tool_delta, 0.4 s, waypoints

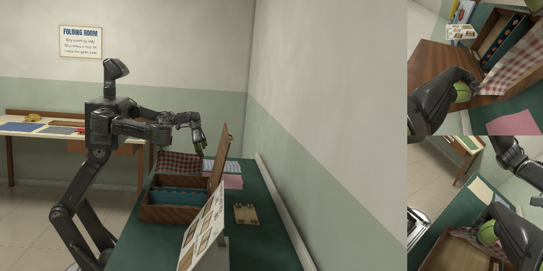R -200 557 1911, 1 100 0, 1 0 100, 0, tips 15 32 124, 18 46 124, 6 45 63, -10 43 56, -22 42 51. L 19 556 1911, 37 93 0, 1 0 100, 0, tips 17 -51 122, 24 -64 125, 6 -59 125, -10 -43 56, -22 -42 50. Base. Camera 777, 1 23 97, 100 -6 0

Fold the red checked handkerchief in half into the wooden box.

R499500508500500500500t502518494i503484492m500500500r500500500l501499500 L502500508500499500500t500493497i499505499m500506497r499500500l500500500 B500500500
